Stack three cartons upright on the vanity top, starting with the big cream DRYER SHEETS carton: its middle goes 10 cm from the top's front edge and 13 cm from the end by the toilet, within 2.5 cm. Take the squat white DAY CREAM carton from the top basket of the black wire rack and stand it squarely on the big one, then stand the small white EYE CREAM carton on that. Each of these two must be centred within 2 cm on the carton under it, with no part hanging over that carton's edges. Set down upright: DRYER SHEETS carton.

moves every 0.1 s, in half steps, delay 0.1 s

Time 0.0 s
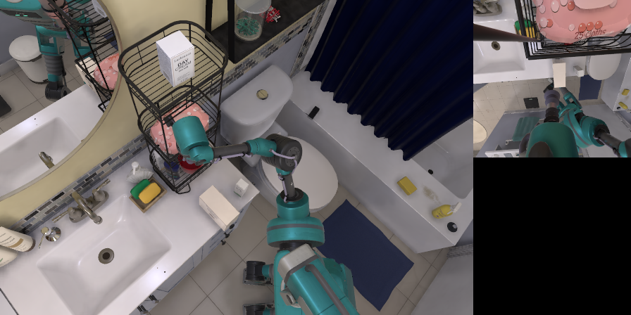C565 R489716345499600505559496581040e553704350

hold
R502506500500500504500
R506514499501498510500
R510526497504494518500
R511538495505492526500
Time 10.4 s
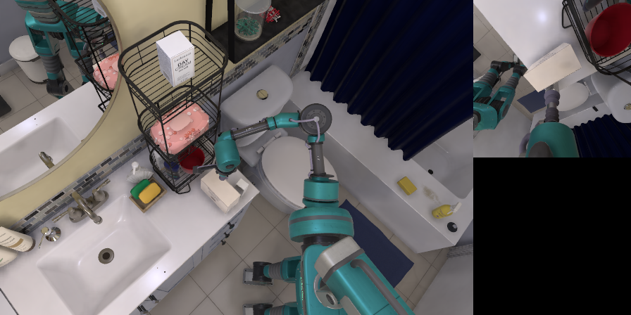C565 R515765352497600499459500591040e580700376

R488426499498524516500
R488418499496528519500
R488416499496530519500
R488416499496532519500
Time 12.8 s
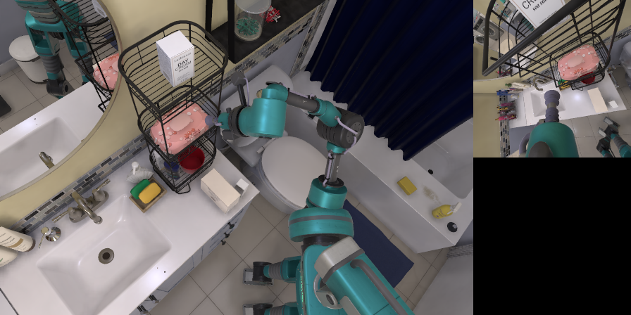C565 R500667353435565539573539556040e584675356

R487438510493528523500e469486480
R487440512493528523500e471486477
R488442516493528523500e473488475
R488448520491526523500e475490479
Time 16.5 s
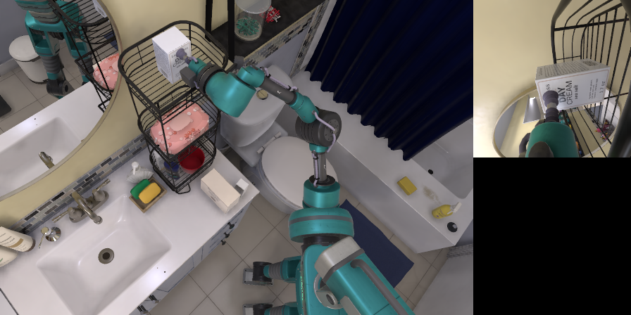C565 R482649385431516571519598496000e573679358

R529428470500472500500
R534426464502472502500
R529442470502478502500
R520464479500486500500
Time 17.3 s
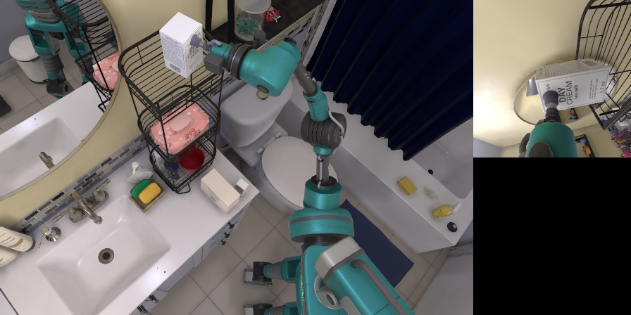C565 R490630376416516551519598501000e574676355

R509500489500494500500e503508510
R517500476500488500500
R530498462500480500500
R538498449500470502500
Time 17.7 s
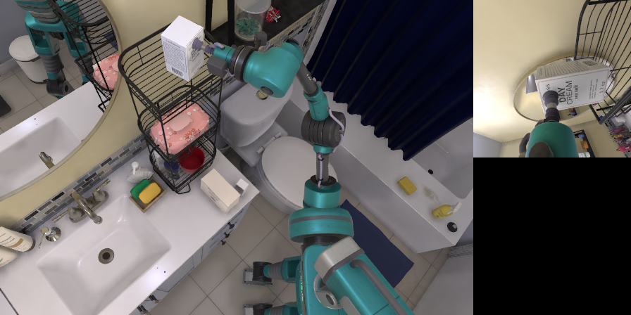C565 R493630372413516546519598502000e577678358

R543500440498466502500
R543502440498464500500
R539502445500464500500
R534506453500468500500
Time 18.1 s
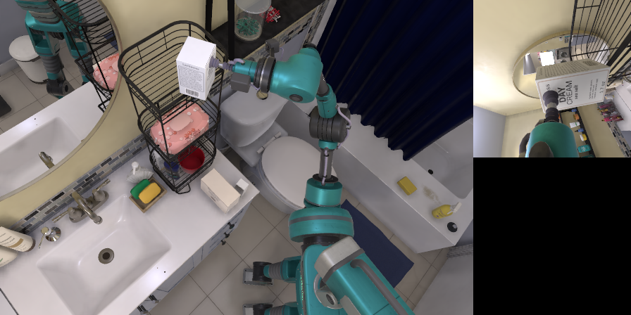C565 R502630360404514522516599506000e583682364

R526518469500472500500
R520534483500474500500
R517562494500472500500
R518588500500466500500
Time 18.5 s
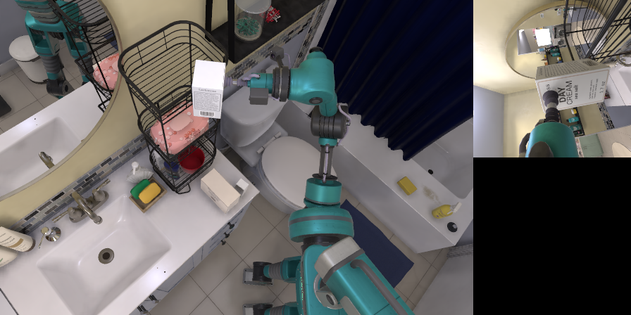C565 R508636353401514501514599510000e585692372

R521600503500464500500
R521604505500466500500
R519606506500466498500
R517606508500466498500
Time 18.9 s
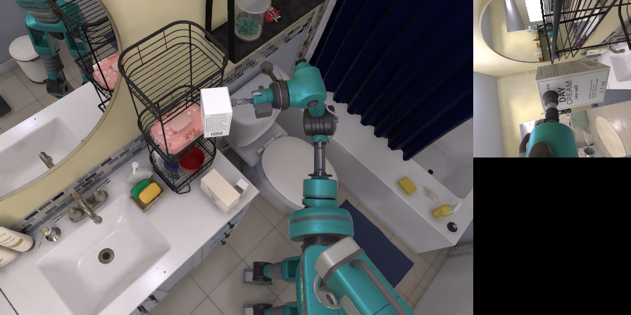C565 R512658354404513476510599513000e585717383

R517606508500468500500
R517604508500470500500
R515604506500472500500e508606497
R515606506500472500500
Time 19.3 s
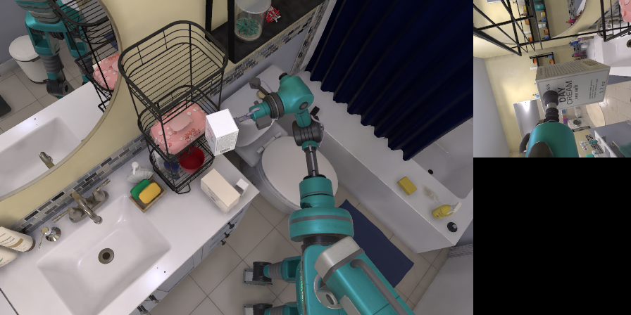C565 R516681356412512453506599514000e585742384

R513606506500476500500
R511604505500478500500
R510604503502480498500
R511606505502482498500
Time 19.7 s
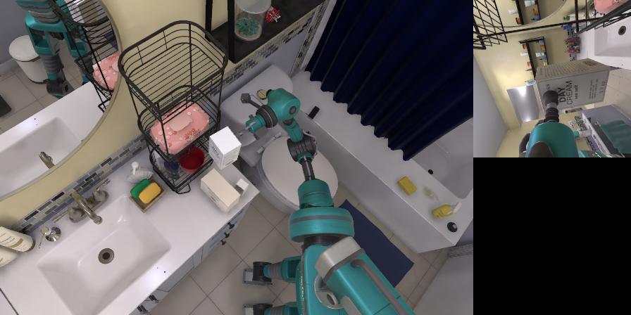C565 R519705357422512438503599515000e588764379

R508604503500486500500
R506604501500490500500
R504606501502492500500
R502606502
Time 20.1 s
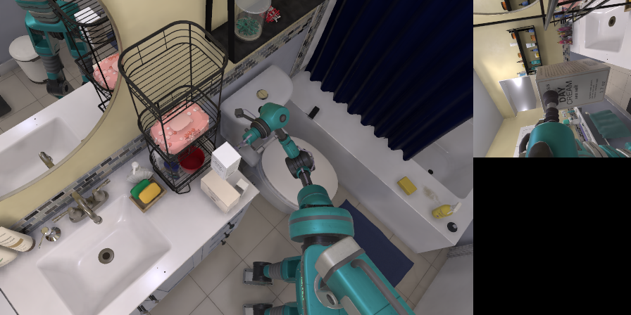C565 R521728357428512431502599515000e592781368

R500604502500498498500
R500604500
R500604500
R500602500
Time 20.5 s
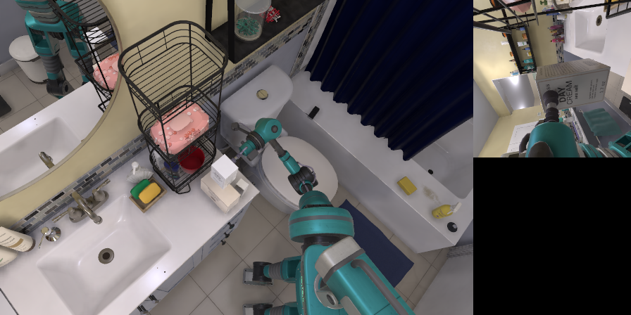C565 R521752358430512430502599515000e598792357

R500586500
R500566500
R500546500
R500528500
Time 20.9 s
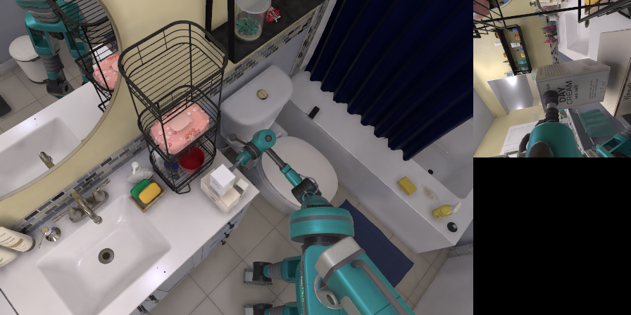C565 R521770358430512430502599515000e601797350

R500514500
R500508500500500500530
hold
hold
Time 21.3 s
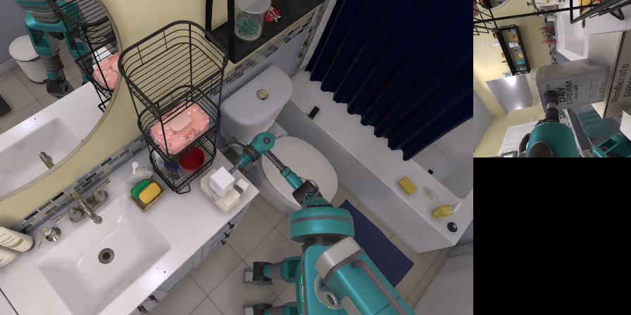C565 R521772358429512430502599515000e602797349

hold
hold
R500500500
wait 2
R500500500504500498500
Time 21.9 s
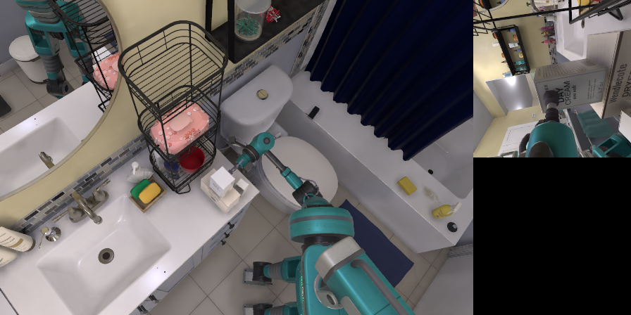C565 R521773358430512430502599515040e602797349

R500500502507502493500
R502500504511504489500
R507498505516506484500e510486519
R507500505520506479500
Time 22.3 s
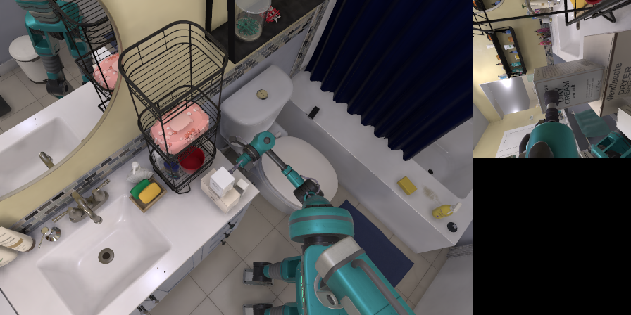C565 R522773358429522433509597522040e604795352

R507500505521506475500
R509500505523508473500
R511502505525508475500
R511504505523508475500
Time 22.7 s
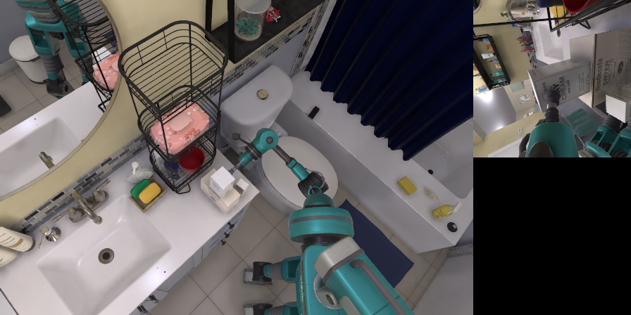C565 R523773359432545442528589536040e608788359

R511504505523508473500
R512506502523506475500
R516510500523506475500
R520514498523508475500
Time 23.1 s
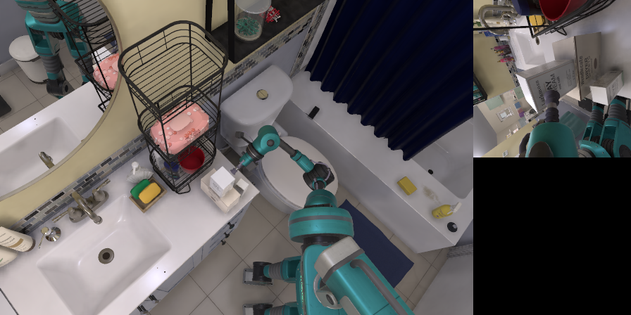C565 R526774360440567456547574549040e611780365

R524518495523508475500
R531528490523506475500
R537534487523506475500
R543536493523508473500
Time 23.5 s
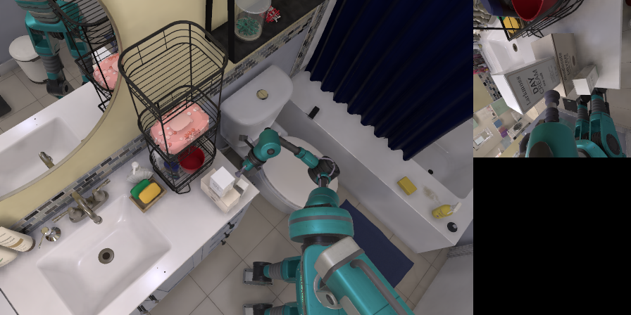C565 R532779358453584472562554557040e615776367

R542534499521508475500
R530526500519506477500
R516518500516506482500
R506510501511504489500
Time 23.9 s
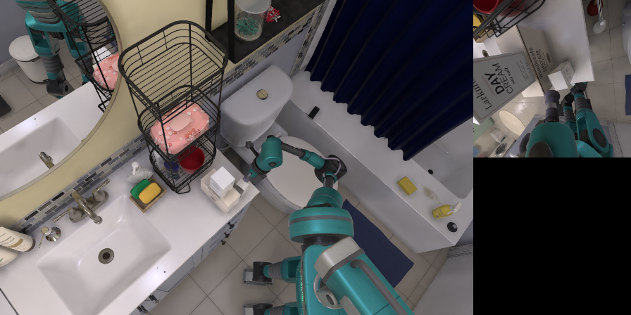C565 R540786358468594489573532560040e618772368

R502506502505502493500
R500502500503500496500
hold
hold
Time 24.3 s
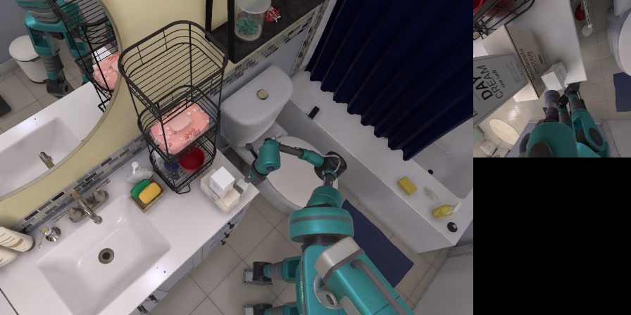C565 R540787358472596493575526560040e617770369

hold
R498504500501500496460
R494510499503500490500
R490516497504500483500
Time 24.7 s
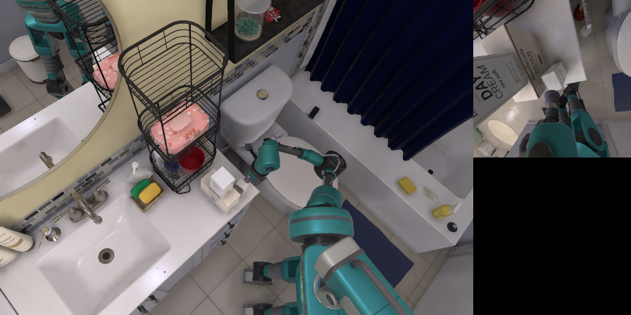C565 R540788358475597494576524561040e615769371

R489520495505500479500
R490522497503500479500
R492524499504500485500
R496528499503500492500
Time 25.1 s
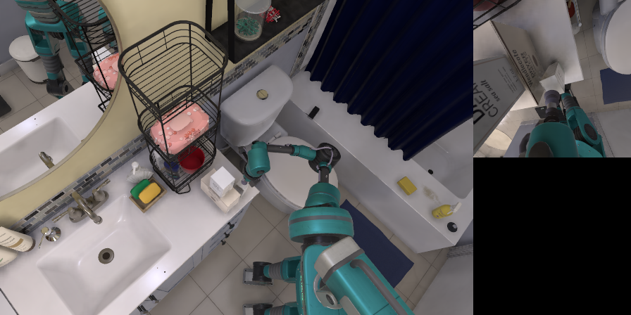C565 R538792357489599497578510561000e608764376

R498528498
R500522500
R500514500
hold
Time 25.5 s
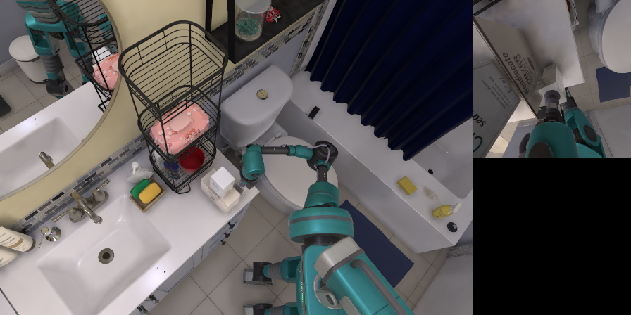C565 R537797357491600498579508561000e608764376

hold
R502496500
R502484500
R500462500
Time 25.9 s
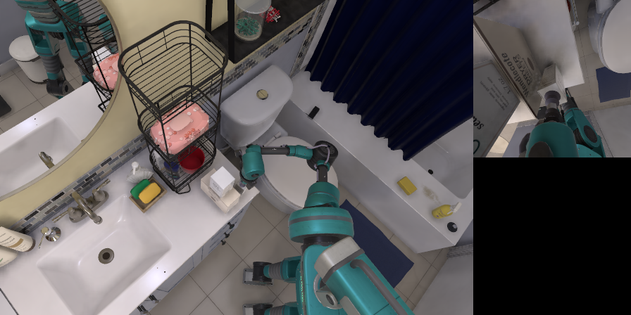C565 R537797357492600498579508561000e608764376

R500448500e489478511
R500454500e492466515
R500466500e493474511
R500482500
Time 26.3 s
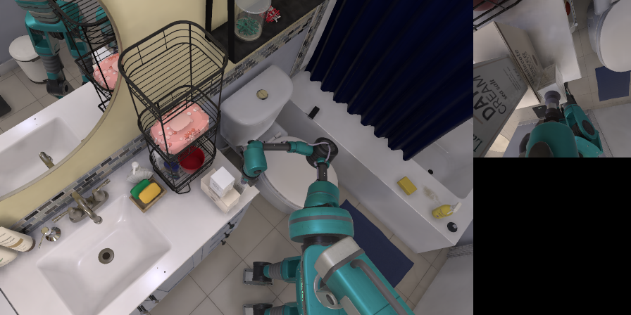C565 R537787357491600498579508561000e606759379

R500494500
R500500500
hold
R500496500
R500482500500502500500
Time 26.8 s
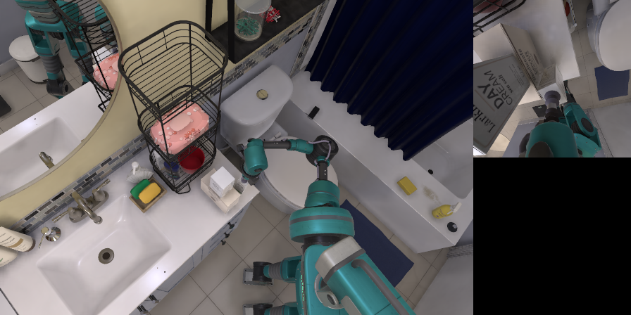C565 R537785357492600498579508561000e605758379

R500464498e491480509
R499436494500504498500e480462517
R500412486501506496500e462462519
R501402474501508496500
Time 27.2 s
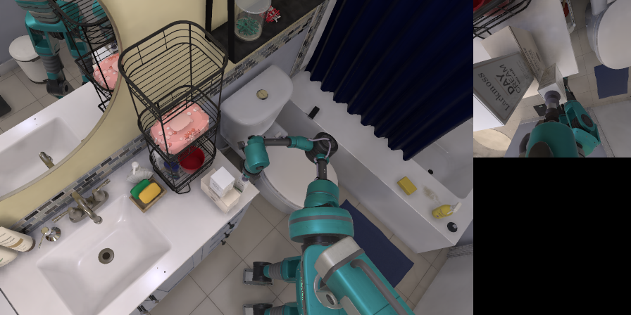C565 R537774356492600498580507559000e600752382

R501402462500508498500
R500408448500508498500
R497416440501506496500
R480428454500506496500
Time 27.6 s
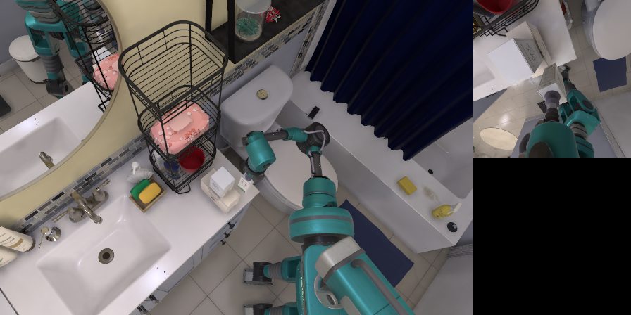C565 R537753346494600500584505554000e587738385

R463436478498506498500
R443446509500504500500
R430456533
R429468543500502500500
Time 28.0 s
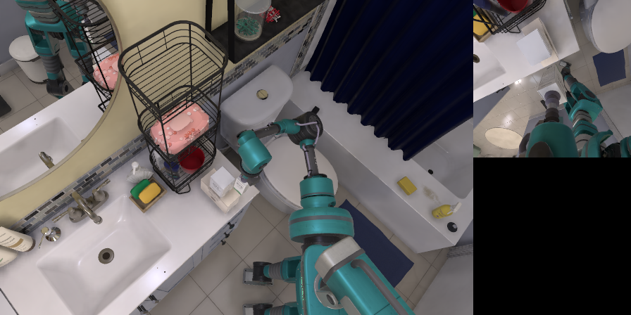C565 R528740344496600500586504551000e577724383

R437484544
R460506531502502500500
R480524517
R493530507
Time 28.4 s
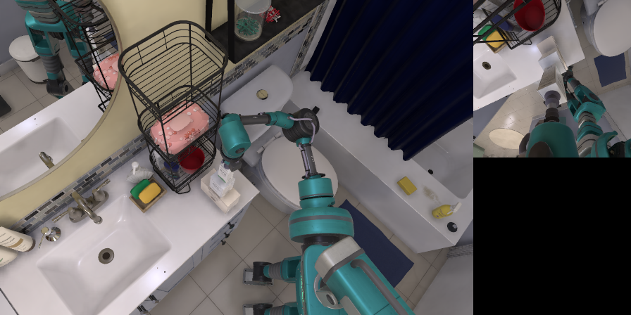C565 R516738351497600500587503550000e574721382

R498526502
R500518500500502500500
R500510500500502500530
R500504500
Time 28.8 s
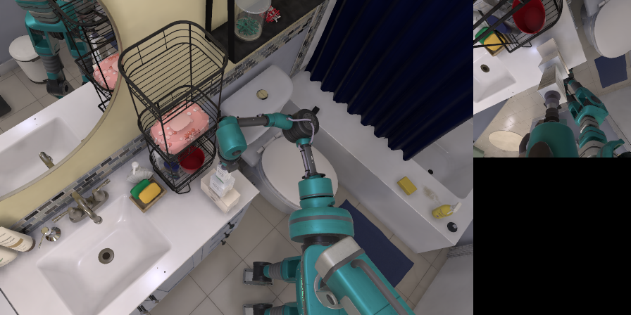C565 R516743352497600500587503549000e575722383

hold
hold
R500502500
hold
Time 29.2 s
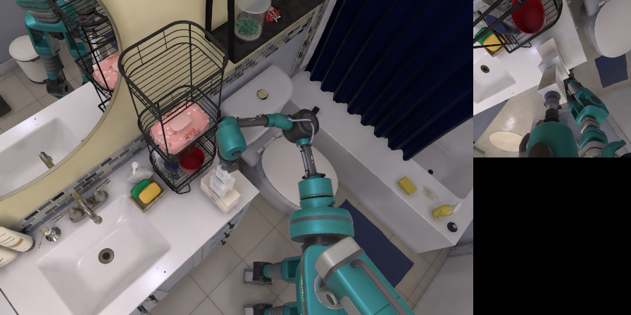C565 R516743352496600500587503549040e575722383

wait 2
R500488498499500504500
R498476496499500508500
R493466491498500514500
R486458486497500523500
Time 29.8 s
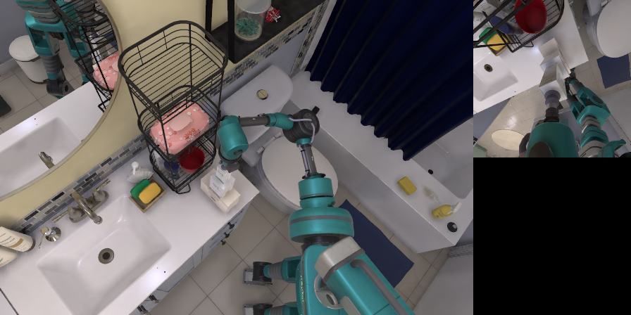C565 R515740351492600500587507549040e575722383

R479454478496500529500
R474454471496500533500
R474460469496500531500e494496501
R474468471496500529500e494498499
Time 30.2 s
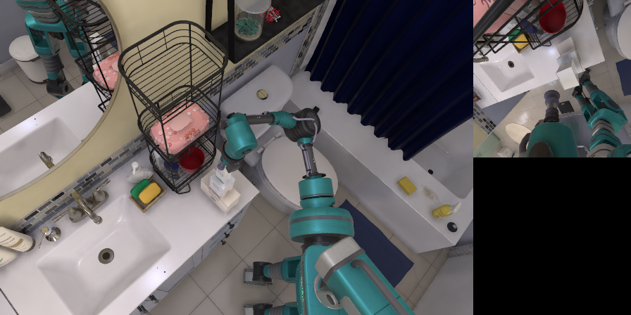C565 R511730346470595497583527549040e575719382

R479480478497500523500
R486486486498498514500
R493494493497498506500
R498498498498500502500
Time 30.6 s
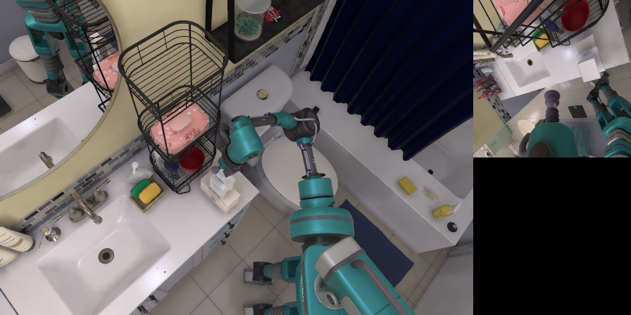C565 R507725342457590495578540549040e574719382

hold
hold
hold
hold
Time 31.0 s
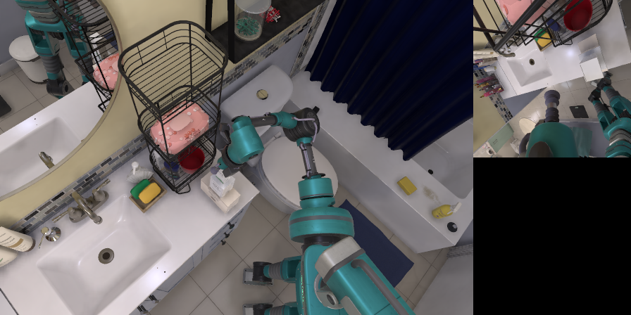C565 R507725342457590494578541548040e574719382

hold
hold
hold
hold
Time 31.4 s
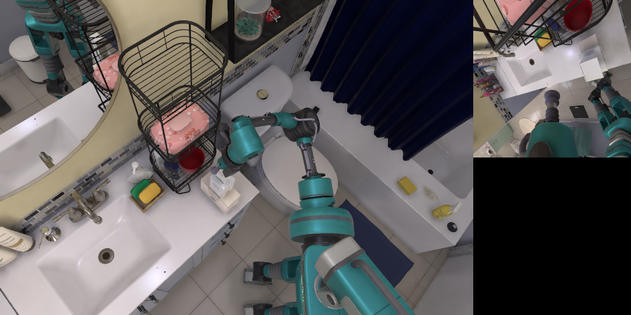C565 R507725342457590494578541548040e574719382

done
